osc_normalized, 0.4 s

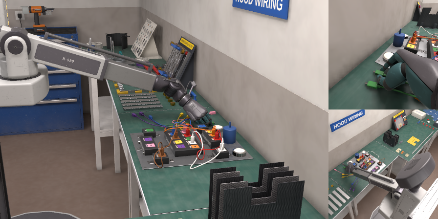R 843 16 12, 58 16 -80, 27 -96 0, 0, tips 17 34 120, 16 61 122, 6 35 84, -8 31 76, -18 32 68. Base. Camera 371 -1678 678, 15 93 -33, 99 -15 0

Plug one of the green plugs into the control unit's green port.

[-0.002, 0.006, 0.023, 0.000, 0.000, 0.000, 1.00, 0.007, 0.044, -0.014, 0.012, -0.052, -0.016, 0.000, -0.009, -0.030, 0.001, -0.007, -0.026, 0.005, -0.008, -0.031, 0.000, 0.000, 0.000]
